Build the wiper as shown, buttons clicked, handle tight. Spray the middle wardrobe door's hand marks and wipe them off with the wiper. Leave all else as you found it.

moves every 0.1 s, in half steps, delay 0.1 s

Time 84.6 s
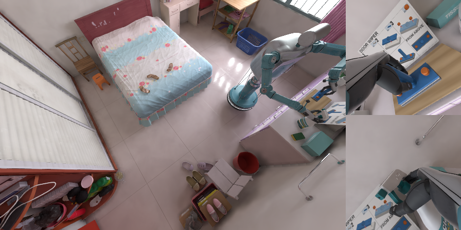C566 R818777367600500493493505400073t515504624i521591626m505592626e732794453 L864787434500600501438500579021t514474624i520438625m503438626e899731507

R500498500t500505500i500496500m499495500
Rt500504500i500496500m499495500
Rt500504500i500496500m500495500
Rt500499500i500495500m500495500
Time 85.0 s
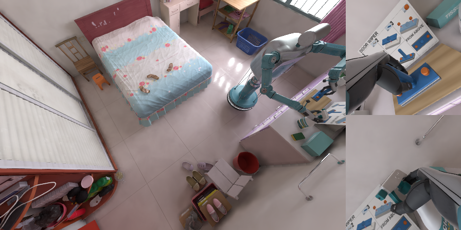C566 R818777367600500493493505400064t515508624i521587625m504586626e732794453 L864787434500600501438500579021t514474624i520438625m503438626e899731507

Ri500495500m500495499
Ri500495500m500494499
Ri500495500m500495500
Ri500495500m500495500
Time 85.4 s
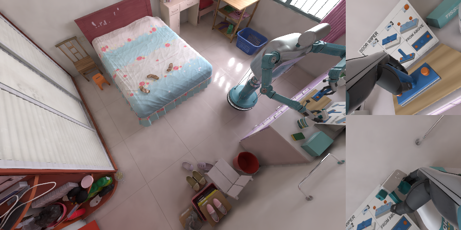C566 R818777367600500493493505400059t515507624i521581625m504580625e732794453 L864787434500600501438500579021t514474624i520438625m503438626e899731507

Ri501495500m500495500
Ri501495500m500495500
Ri500495500m500495500
Ri500495500m500495500
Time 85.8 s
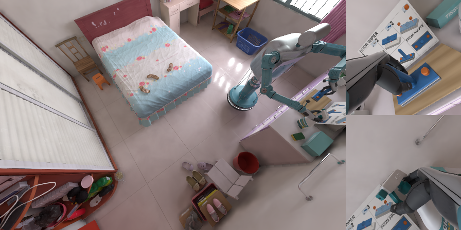C566 R818777367600500493493505400053t515507624i521576625m504574625e732794453 L864787434500600501438500579021t514474624i520438625m503438626e899731507

Ri500495500m500495500
Ri501500500m500495500
Ri500501500m500495500
Rm500495500
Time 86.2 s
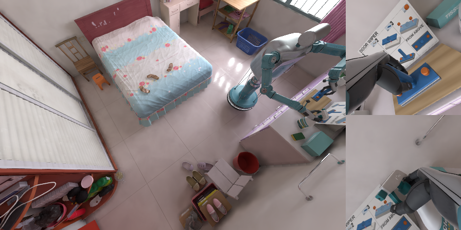C566 R818777367600500493493505400049t515507624i521574626m504568625e732794453 L864787434500600501438500579021t514474624i520438625m503438626e899731507

Rt500505500i500496499m500499499
Rt500509500i500493499m500499499
Rt500511500i500492499m500498499
Rm500497499
Rt501510500i500492499m500495499
hold
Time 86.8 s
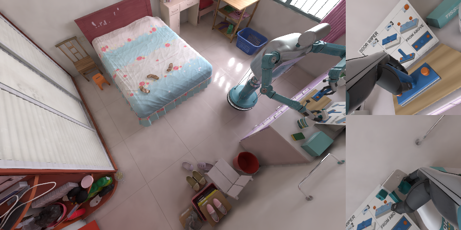C566 R819777367600500493493505400044t515510624i521572625m504567625e732794453 L864787434500600501438500579021t514474624i520438625m503438626e899731507

hold
hold
R500474502e497496492 L500500500500506502500
R496450503500498500500e490490485 L502500500500514500500
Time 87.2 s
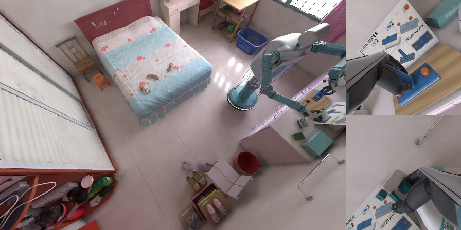C566 R819777367600500493493505400043t515511625i521571625m504566625e732794453 L864787434500600501438500579021t514474624i520438625m503438626e899731507

R478428517496494500500e462488481 L502498502500520500500
R455430535494492499500e439496489 L502498502500522500500
R433454550492490499500e419510506 L502498502500524500500
R422478561492486499500t504508500 L504500502500526500500
